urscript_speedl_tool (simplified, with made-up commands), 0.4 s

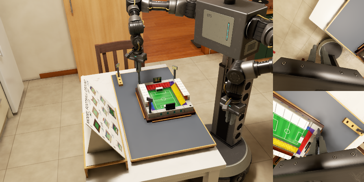R -38 881 1562, 0 100 0, -83 0 56, 7. L 409 903 1040, 0 100 0, -58 0 81, 15. Base. Camera 1090, -3 56 83, 100 6 0

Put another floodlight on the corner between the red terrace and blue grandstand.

right: speedl(in_tool([0.003, -0.001, 0.021, 0.00, 0.00, 0.00]), a=5)
right: rq_move(255)
left: speedl(in_tool([0.000, 0.000, 0.000, 0.00, 0.00, 0.00]), a=5)
left: rq_move(221)
set_base([0.000, 0.000, 0.000])
